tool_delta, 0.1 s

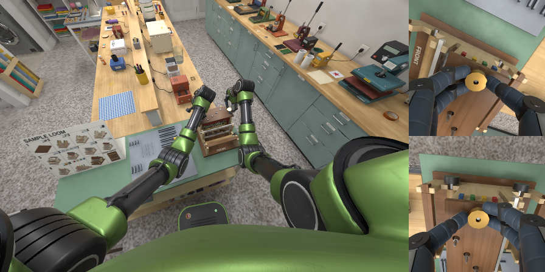R 165 678 621, 0 100 -1, 49 -1 -87, 20, tips 0 -19 144, 12 16 146, -12 20 146. L -34 679 556, 1 100 -2, -62 2 79, 16, tips 0 18 144, 12 -17 146, -12 -14 145. Base. Camera 899, 0 85 52, 100 0 0

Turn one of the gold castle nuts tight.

R499499500500500445503t500499500i500502500m500501500 L499501498498500570485t500492498i500506498m500505498 B500500500
